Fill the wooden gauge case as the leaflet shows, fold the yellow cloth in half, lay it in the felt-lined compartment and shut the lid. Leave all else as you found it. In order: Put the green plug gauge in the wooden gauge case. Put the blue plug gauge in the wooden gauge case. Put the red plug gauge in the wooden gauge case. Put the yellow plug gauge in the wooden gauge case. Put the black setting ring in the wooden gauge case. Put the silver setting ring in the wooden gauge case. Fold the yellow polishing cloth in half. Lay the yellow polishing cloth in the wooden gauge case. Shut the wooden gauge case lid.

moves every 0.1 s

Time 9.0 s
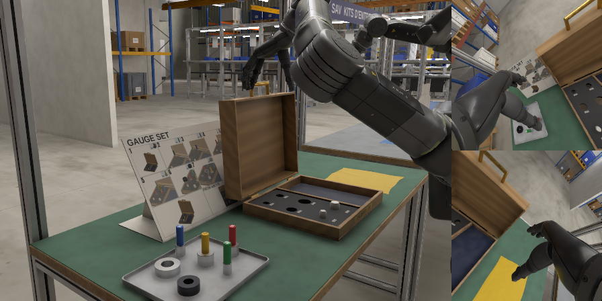C513 R600519602500600500415500553096t515488623i521606624m504606625r487607622l472604602e697489580 L526515503500600500585500448096t515512623i521394624m504394625r487393622l472396602e541501419

R500499499 L500499499
hold
Li501500500r500511501l500502501
Li502500500m501500500r500542494l502524507
Li502500500m502500500r502563467l506554496
Lr503551448l507561468
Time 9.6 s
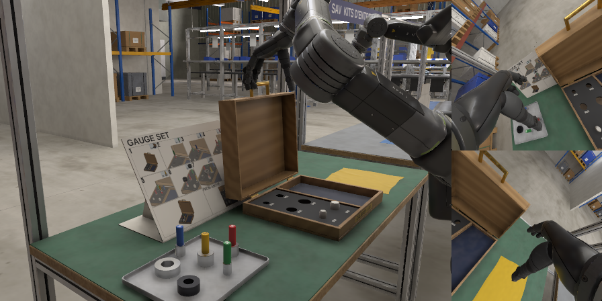C513 R599519602500600500415500553096t515488623i521606624m504606625r487607622l472604602e696489580 L526515503500600500585500448096t515512623i523395624m505394625r488437613l474423609e541501419

Ll505539455
Ll501511465
Ll500499484
Li501502501r500499495l500499494
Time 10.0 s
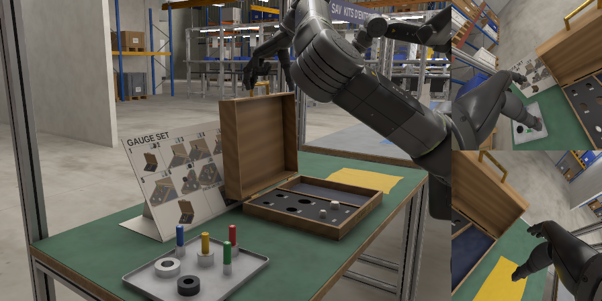C513 R600519602500600500415500553096t515488623i521606624m504606625r487607622l472604602e696489580 L526515503500600500585500447096t515512623i523394624m506394625r490461571l478461563e541501419

L498506493t500494501i501509501m500506500
L493518484t500489501i500514501m500512500
L487529474t500489501i500512500m500512500
L483537468500501500500t500488500i500510500m500512500
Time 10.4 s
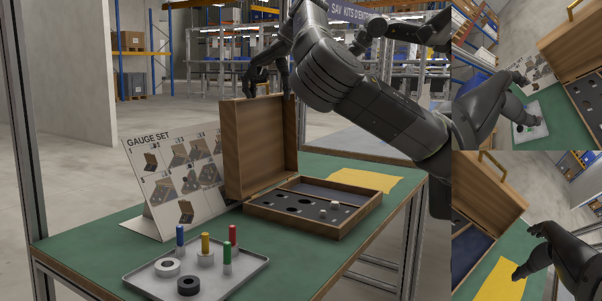C513 R600520602500600500415500553096t515488623i521606624m504606625r487607622l472604602e696489580 L524522498500600500585500447081t515502624i524408626m506404625r490460566l478461560e540507413

L482541465500502500500t500487500i500511500m500512500
L482543464500502499500t500487500i500512500m500512500
L482543464500502499500t500487500i500511500m500512500e506532459
L482543465500502500500t500489500i500506500m500512500e511528460
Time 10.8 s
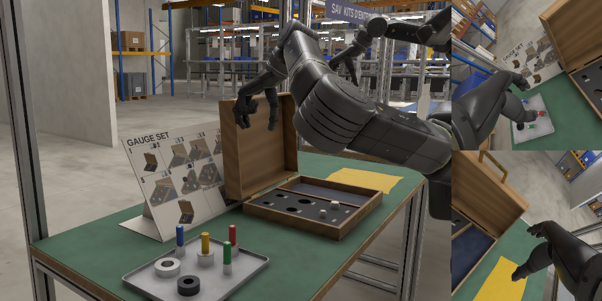C513 R599519601500600500415500553096t515488623i521606624m504606625r487607622l472604602e696489580 L516539483501600500584499445052t515487624i524422626m506419625r490460566l478461560e540520396

L483543465500503500500t500491500i500505500m500505500
L483543465500503500500t500498500i500504500m500505500
L483543465500502500500t500498500
L483543465500502501500t500494499i500504499m500505499r500500499l500500499
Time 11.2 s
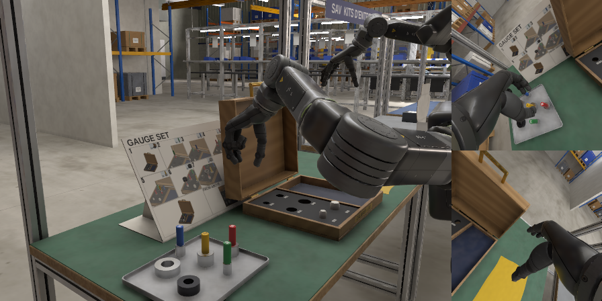C513 R599519601500600500415500553096t515488623i521606624m504606625r487607622l472604602e697489580 L509558469501600500581499442038t515480624i524427626m506427625r490460566l478461560e546532381

L484543466500502500500t500498500i500501500m500501500
L484544466500502500500
L484544468i500499500
L485543469500501501500r500500501
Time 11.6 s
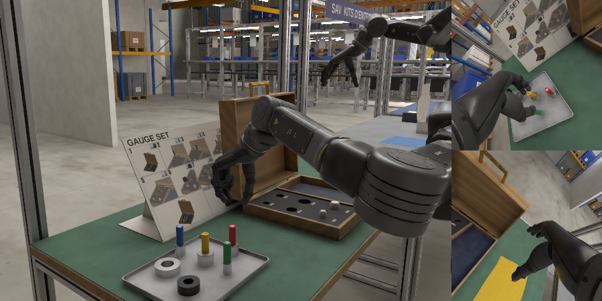C513 R599519601500600500415500553096t515488623i521606624m504606625r487607622l472604602e696489580 L502576454500600500580500440035t515478624i524428625m506428625r490460566l478461559e556541370

L488538474t500501500
L491529481500501500500
L496517491
L499507497
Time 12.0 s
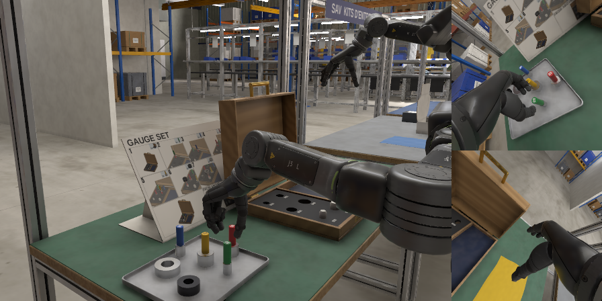C513 R599519601500600500415500553096t515488623i521606624m504606625r487607622l472604602e696489580 L498589446500600500579500439036t515479624i524428625m506428625r490460566l478461559e561544366

L500501500
hold
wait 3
L500498501
hold
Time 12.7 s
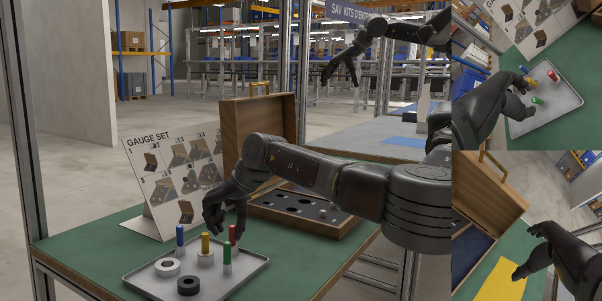C513 R599519601500600500415500553096t515488623i521606624m504606625r487607622l472604602e696489580 L498590446500600500579500439036t515479624i524428625m506428625r490460566l478461559e561544366

hold
L500501501t500499500m500501500
L500512501t500495500i500504500m500505500
L500524501
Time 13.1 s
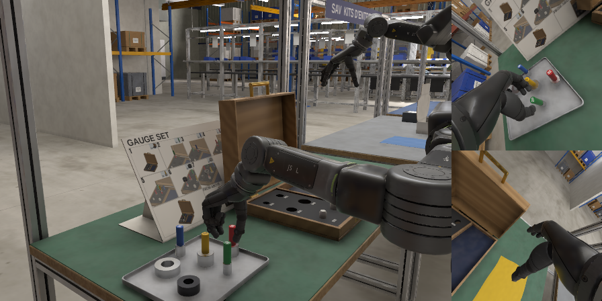C513 R600519601500600500415500553096t515488623i521606624m504606625r487607622l472604602e696489580 L498593446500600500579500439031t515476624i524430625m506431625r490460566l478461559e561544366

L500530501t500495500i500504500m501505500
L500529501t500496500i500504500m501505500
L501522500t500496500i500504500m500505500
L501514500t500496500i500504500m500505500
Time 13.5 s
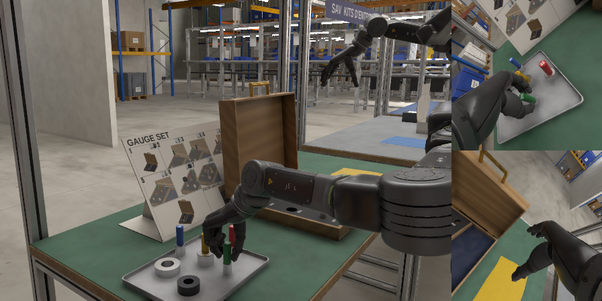C513 R599519601500600500415500553096t515488623i521606624m504606625r487607622l472604602e696489580 L498604446500600500579500439019t515470624i524436625m506438625r490460566l478461559e560545366

L501506500500500501500t500496500i500504500m500505500
Lt500496500i500504500m500505500
Lt500496500i500504500m500504500
Lt500501500i500504500m500500499
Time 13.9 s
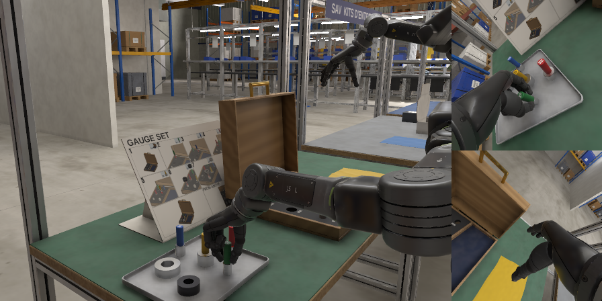C513 R600519601500600500415500553096t515488623i521606624m504606625r487607622l472604602e696489580 L498605446500600500579500439013t515468625i524440625m507441626r490460566l478461559e560545366

Lt500499499m500502499
Lt500492498m500505498r500500499
Lt501486496i499503499m499507498r500500497l501499498
hold
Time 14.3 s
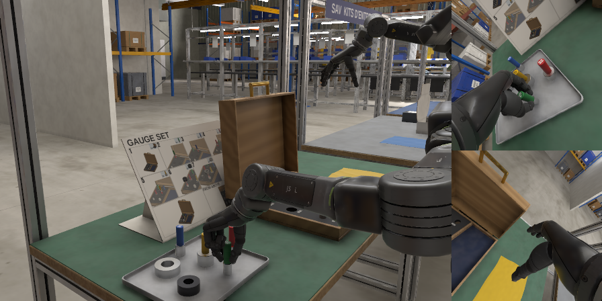C513 R599519601500600500415500553096t515488623i521606624m504606625r487607622l472604602e696489580 L498605446500600500579500439011t516467624i524441626m506442626r490460565l479461558e560545366

L500498500i499504498r500500497l501499497
L500491501i499505498m500507497r500500497
L502482504t500490497r500500497l500500498
L511475513r500500497l500500498
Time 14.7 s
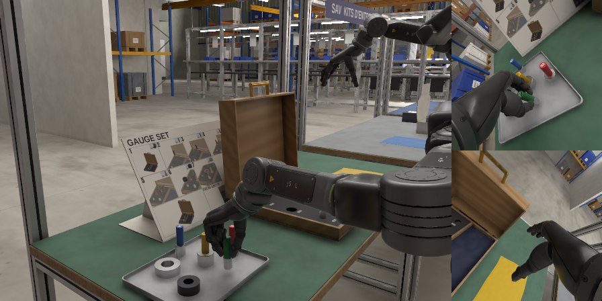C513 R599519601500600500415500553096t515488623i521606624m504606625r487607622l472604602e696489580 L499600447500600500579500439010t516466624i524440625m506442626r490460561l479460555e560545366

L520472522t500489497r500500497l500500498
L527473531t500487496i499506498m500507497l500499498
L529475536499500499500t500486496i499507498m500508497r500499497l500499498e482492514
L530478540499501499500t500485495m500509496l500499498e477489520
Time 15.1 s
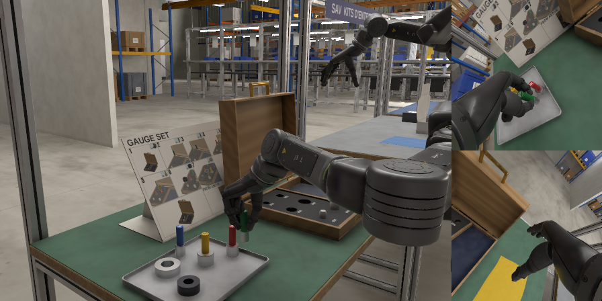C513 R600519601500600500415500553096t515488623i521606624m504606625r487607622l472604602e697489580 L510590460500600499579500439010t516466624i524441625m507442626r490459558l479459553e556543370

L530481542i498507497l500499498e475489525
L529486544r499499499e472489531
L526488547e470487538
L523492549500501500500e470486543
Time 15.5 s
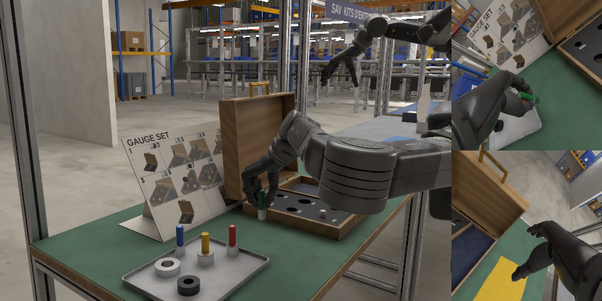C513 R599519601500600500415500553096t515488623i521606624m504606625r487607622l472604602e697489580 L521584479500600499579499438010t516466624i523440625m507442626r490458557l478458551e544538383

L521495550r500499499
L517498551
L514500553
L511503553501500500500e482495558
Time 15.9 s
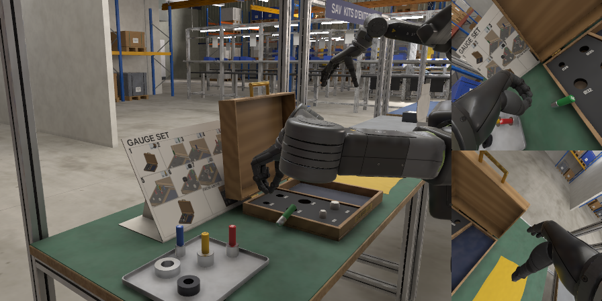C513 R599519601500600500415500553096t515488623i521606624m504606625r487607622l472604602e697489580 L527584501500600499578499438000t515457621i522446623m506448623r490458556l478458551e533534405

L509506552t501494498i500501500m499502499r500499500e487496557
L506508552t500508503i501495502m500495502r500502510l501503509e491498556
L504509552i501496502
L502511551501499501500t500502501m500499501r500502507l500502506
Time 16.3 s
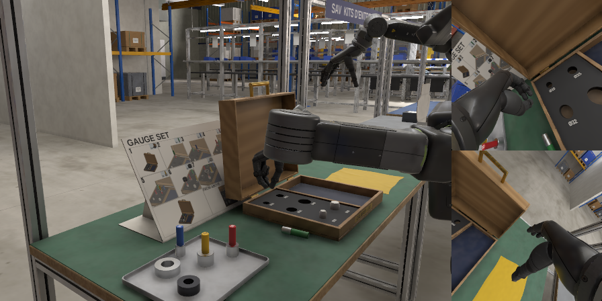C513 R599519602500600500415500553096t515488623i521606624m504606625r487607622l472604602e696489580 L529588523501600499578499438005t515463624i523442625m506444624r490460565l479461559e529533428

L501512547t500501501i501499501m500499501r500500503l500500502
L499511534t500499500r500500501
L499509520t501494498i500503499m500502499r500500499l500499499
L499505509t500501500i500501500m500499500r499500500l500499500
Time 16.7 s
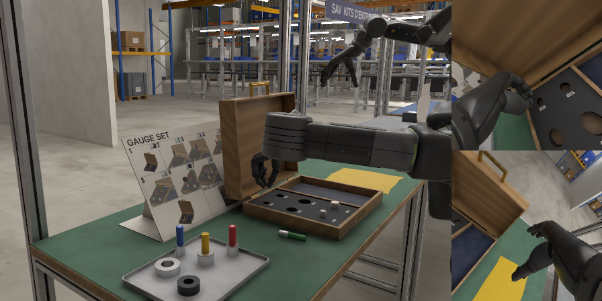C513 R599520602500600500415500553096t515488623i521606624m504606625r487607622l472604602e696489580 L529593537500600499579500438000t516459623i524443625m506445624r490460565l478461559e529536444

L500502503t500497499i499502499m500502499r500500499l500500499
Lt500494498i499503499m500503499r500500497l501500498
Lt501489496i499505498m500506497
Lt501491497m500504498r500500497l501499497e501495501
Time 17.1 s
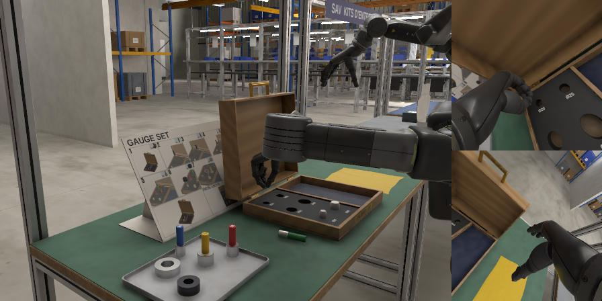C513 R599519602500600500415500553096t515488623i521606624m504606625r487607622l472604602e697489580 L529593537500600500579500438000t516455622i523445624m506448623r490460563l479461557e529537445

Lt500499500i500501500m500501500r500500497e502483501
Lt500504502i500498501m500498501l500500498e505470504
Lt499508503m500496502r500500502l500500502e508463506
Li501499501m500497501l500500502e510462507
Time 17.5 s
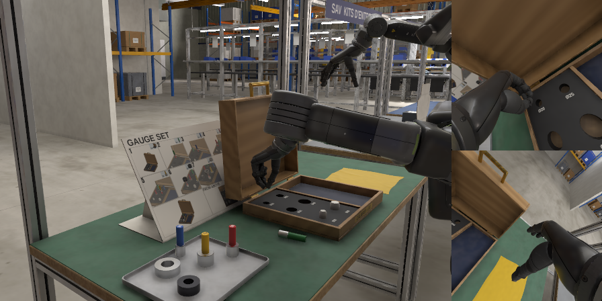C513 R599519602500600500415500553096t515488623i521606624m504606625r487607622l472604602e697489580 L529593537500600500579500438001t515460624i523444625m507445625r490460562l479460556e531527446

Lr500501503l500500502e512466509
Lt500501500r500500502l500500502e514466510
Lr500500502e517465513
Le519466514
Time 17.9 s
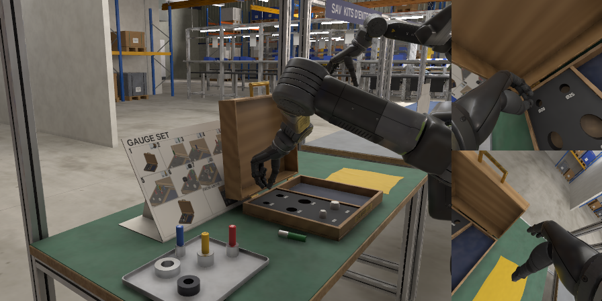C513 R599519602500600500415500553096t515488623i521606624m504606625r487607622l472604602e696489580 L529593537500600500579500438004t515462624i524444625m506444625r490460565l479460559e537512450

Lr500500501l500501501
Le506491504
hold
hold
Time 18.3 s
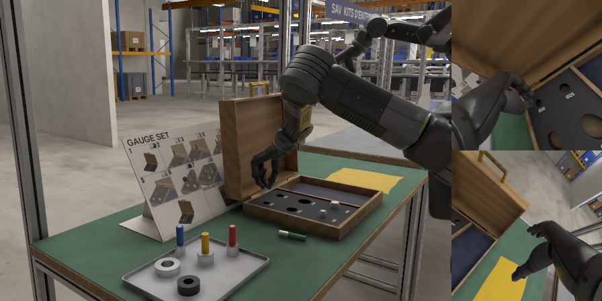C513 R599520602500600500415500553096t515488623i521606624m504606625r487607622l472604602e696489580 L529593537500600500579500439004t515462624i524444625m506444625r490460566l478461559e540506453

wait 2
Lt500506501i500493502m499503498
Lt499520503i500477504m499512485
Lt500535502i496464502m499516466
Lt500539499i492462497m499509458
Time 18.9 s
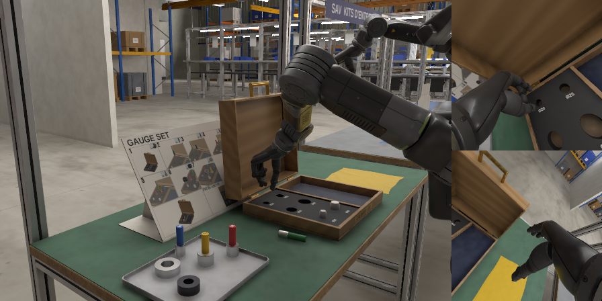C513 R599519602500600500415500553096t515488623i521606624m504606625r487607622l472604602e696489580 L529593537500600500579500438027t514481627i524422629m505456608r490460566l478461559e540506453

Lt501528497i493474495m501499468
Lt501518496i496486496m501497484
Li497493498m501498494
Lt500504499
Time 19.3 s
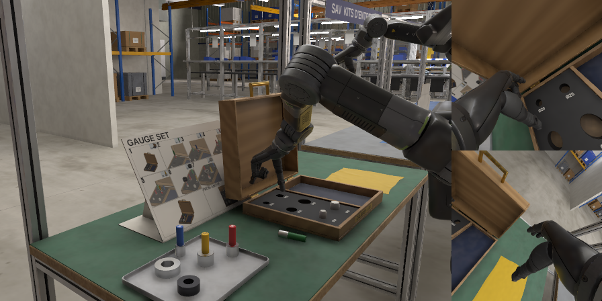C513 R599519602500600500415500553096t515488623i521606624m504606625r487607622l472604602e696489580 L529593537500600500579500438070t515511623i517396624m506456576r490460566l478461559e540506453

L501498497500499500500t500497501i499503501
L506497487500496500500t500490501i500508501e495504490
L513495474499492499500t500488501i500512501e493504482
L517495464499487498500t500489500i500512498e497496480
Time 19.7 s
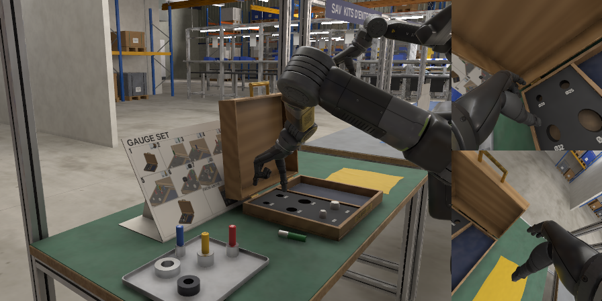C513 R599520602500600499415500553096t515488623i521606624m504606625r487607622l472604602e696489580 L532592532500600499582499443058t516503625i515404626m506456575r490460566l478461559e539507449

L518493460499483498500t500491496i500511491
L517494461498481498500t499490490i500512484
L514496466498481498500t500488483i501511485
L511498471498481498500t500491486i501510491
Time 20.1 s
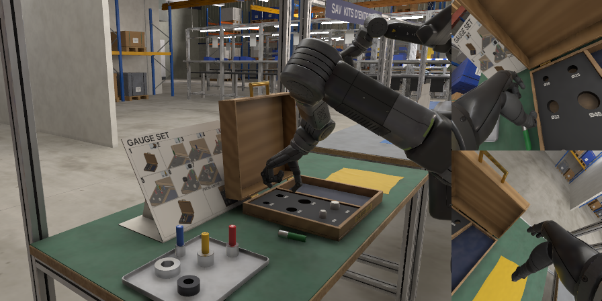C513 R600519602500600500415500553096t515488623i521606624m504606625r487607622l472604602e696489580 L539590517503600499594496465035t516489615i516421611m506456575r490460566l478461559e540503443

L508498475497481498500t501490491i501508497e506491501
L506498479497481498500t501491497i500503499
L506499481497481498500t500497499i500503500
L504500483497481498500t500498500
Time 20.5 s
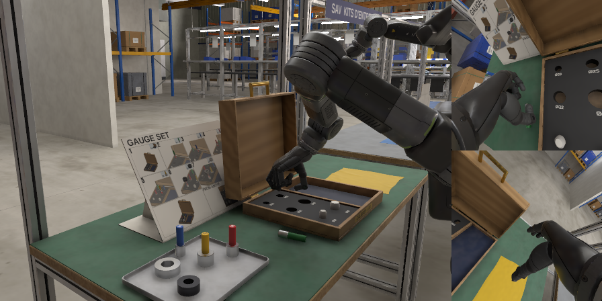C513 R600520602500600500415500553096t515488623i521606624m504606625r487607622l472604602e696489580 L542590509507600497599493492021t516478607i517428608m506456575r490460566l478461559e541501443

L502501484497481498500t500499500
L501502486496482498500t500501500
L501502487496482498500t501498499i501504499m500500498r500499499l501500499
L501502489496482498500t500499500i500499500m500501500r500500501l501500500e502499509
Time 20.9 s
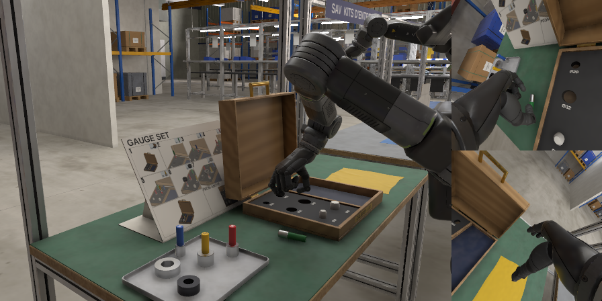C513 R600519602500600500415500553096t515488623i521606624m504606625r487607622l472604602e696489580 L543591503511599494598491519020t516478606i517431608m506456574r490460565l479461559e542501445

L500502489496482499500i500499500r500500501e502499509
L500503490496482499500m500500501r500500501e501501509
L500504490496482499500
L500504490496481499500
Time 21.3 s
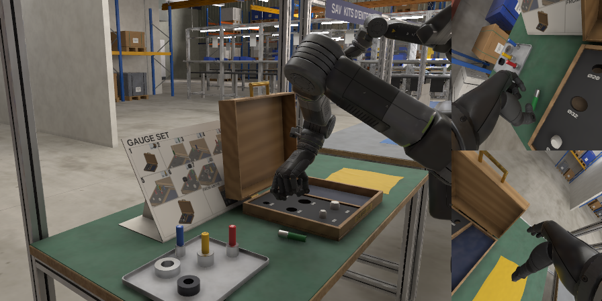C513 R600520602500600500415500553096t515488623i521606624m504606625r487607622l472604602e696489580 L543592498515599492587491548019t516477607i517430608m506456574r490460566l479461559e542502450

L500505490496481499500
L500506491496482499500
L500506492495482499500
L501507491495482499500
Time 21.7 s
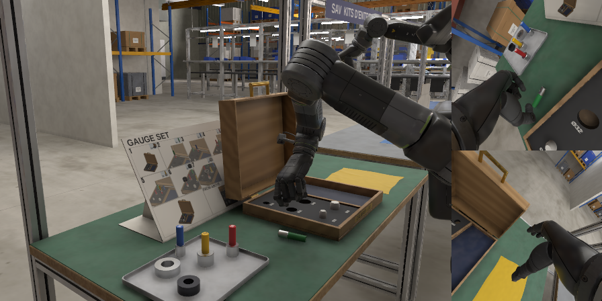C513 R600519602500600500415500553096t515488623i521606624m504606625r487607622l472604602e696489580 L543595495518598490574493567019t516477607i517430608m506456574r490460566l479461559e541504452

L502509491495482500500
L503512490495483500500
L504513491496484500500
L504513493497487500500e498510508
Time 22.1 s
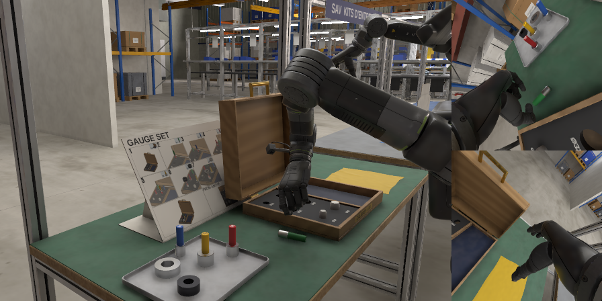C513 R600519602500600500415500553096t515488623i521606624m504606625r487607622l472604602e697489580 L544600492521597488554498584019t516477607i517430608m506456574r490460566l479461559e540509455

L503511495498491500500e500506508
L502507497499495500500e500504505
L501502498
hold
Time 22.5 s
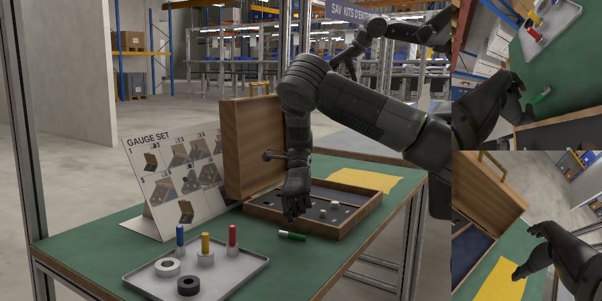C513 R600520602500600500415500553096t515488623i521606624m504606625r487607622l472604602e696489580 L545603491522597488547500588019t516477607i517430608m506456574r490460566l479461559e540511457

L500499499500500500500
L500499499
L501501498
L504510494
L507521490
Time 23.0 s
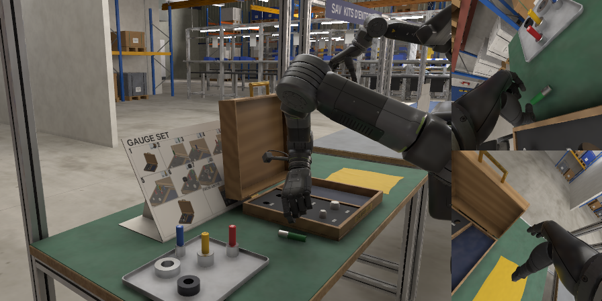C513 R600519602500600500415500553096t515488623i521606624m504606625r487607622l472604602e696489580 L546605490522597488547500588019t516477607i517430608m506456574r490460566l479461559e539511457

L508526489500501499500
L508526491
L506520494500500500500
L504513497e496512502
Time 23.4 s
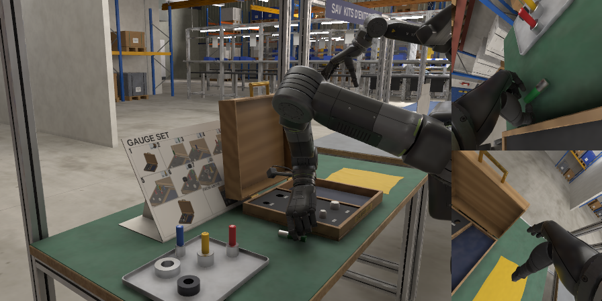C513 R599520602500600500415500553096t515488623i521606624m504606625r487607622l472604602e696489580 L549615487523597488547500588019t516477607i517430608m506456574r490460566l479461559e537517459

L502507498e495513498
L501504498e495511496
Le497506497
hold
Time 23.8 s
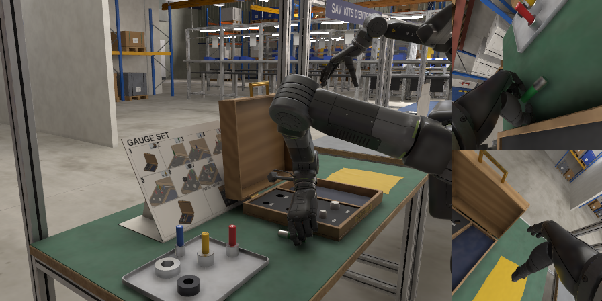C513 R599519602500600500415500553096t515488623i521606624m504606625r487607622l472604602e697489580 L549617487522597488547500588019t516477607i517430608m506456574r490460566l479461559e536521458

hold
hold
hold
hold
L500500498
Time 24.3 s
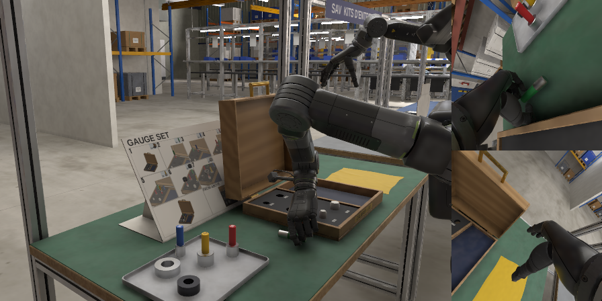C513 R599520602500600500415500553096t515488623i521606624m504606625r487607622l472604602e697489580 L549617487522597488547500588019t516477607i517430608m506456574r490460566l479461559e536521458

L500500497
hold
L501499498
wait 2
Lt501495500i500505500
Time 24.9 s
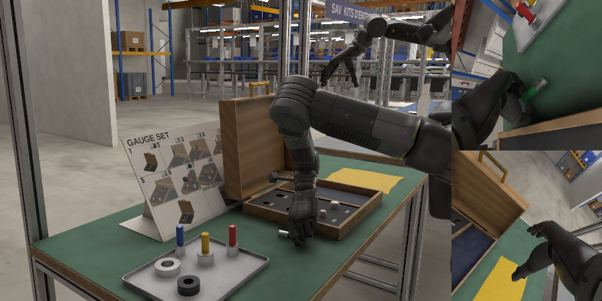C513 R599519602500600500415500553096t515488623i521606624m504606625r487607622l472604602e697489580 L549618486522597488547500588019t516477607i517430608m506456574r490460566l479461559e535521457

hold
Li501505500
Li500505500
Lt500499500i500505500
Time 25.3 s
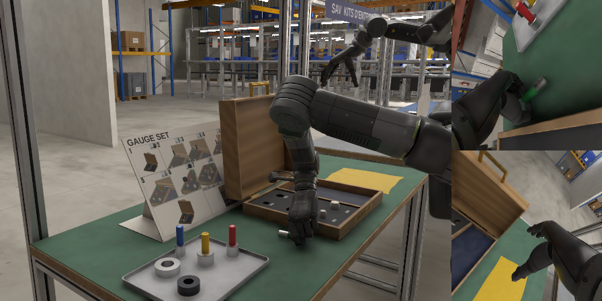C513 R599519602500600500415500553096t515488623i521606624m504606625r487607622l472604602e697489580 L549618486522597488547500588011t517472607i518436608m506456574r490460566l479461559e535521457

Lt500498500i500505500
Lt500497500i500505500
Lt500496500i500505500
Lt500500499i500501499
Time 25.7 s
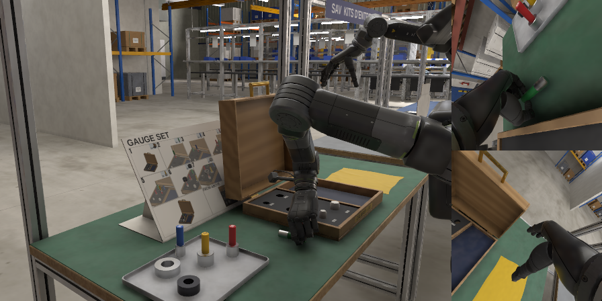C513 R600519602500600500415500553096t515488623i521606624m504606625r487607622l472604602e697489580 L549617486522597488547500588007t517470607i518440608m506456574r490460566l479461559e535521457

Lt501498498i501503498m500500498r500500498l500500499
Lt501495497i501505497m500500497r500500497l500500497
Lm500500497r500500497
Lt500496499m500500497r500500497l501500497
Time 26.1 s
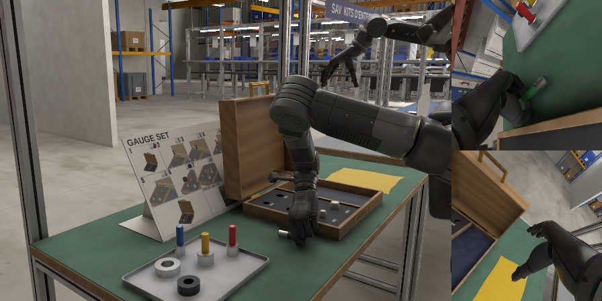C513 R600520602500600500415500553096t515488623i521606624m504606625r487607622l472604602e697489580 L549618486522597488547500588005t518468606i518440607m506456572r490460564l479461557e535521458

Lt500499500i501503499m500500497r500500497l501499498
Lm500500497r500500497l500499498
Lt500499499m500500497r500499498
Ll500499499
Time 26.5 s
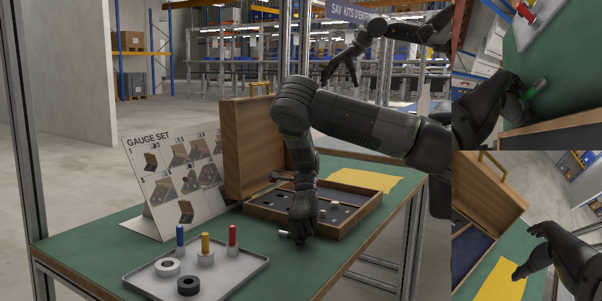C513 R600519602500600500415500553096t515488623i521606624m504606625r487607622l472604602e697489580 L550617486522597488547500588006t518469607i519440608m506456568r490460560l479460555e535521457

L500498499
L500495499
L500491499
L499489499
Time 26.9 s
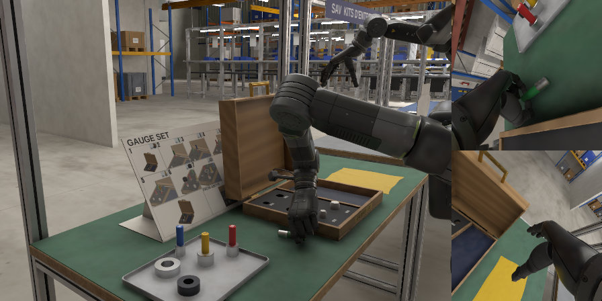C513 R599520602500600500415500553096t515488623i521606624m504606625r487607622l472604602e697489580 L549616486523597488547500588006t518469606i519440608m507456567r490459560l479459554e536520457

L499486499
L498484500
L497483501i500504498r499499499
L496483501t500498499i500505498m500500499
